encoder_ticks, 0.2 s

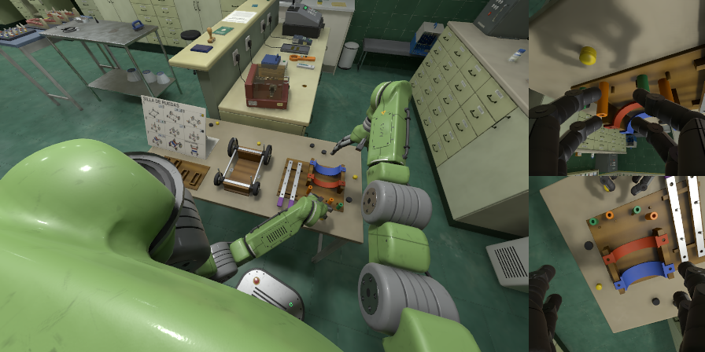R joints -16 48 36 25 125 141 56, 656 -35 270, 0 0 -100, 8 100 0, 126, tips 18 -74 147, 18 74 147, -18 74 147, -18 -74 147. L joints -31 -23 37 89 146 77 86, 510 -4 81, 62 -15 -77, 25 97 1, 33, tips 18 24 146, 18 -25 147, -18 -24 147, -18 25 147. Torso joints 791. Base. Head 30 55. Camera 96 37 798, 49 29 -82, 50 -86 0
1868,2599,2455,2335,3473,3651,2684,126,18,-74,147,18,74,147,-18,74,147,-18,-74,147,1695,1789,2472,3060,3712,2926,3022,33,18,24,146,18,-25,147,-18,-24,147,-18,25,147,791,0,0,2048,2392,2679

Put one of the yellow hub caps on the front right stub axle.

1868,2599,2455,2335,3474,3651,2684,126,18,-74,147,18,74,147,-18,74,147,-18,-74,147,1639,1817,2439,3025,3698,2889,3094,33,18,24,146,18,-25,147,-18,-24,146,-18,25,147,791,0,0,2048,2392,2679
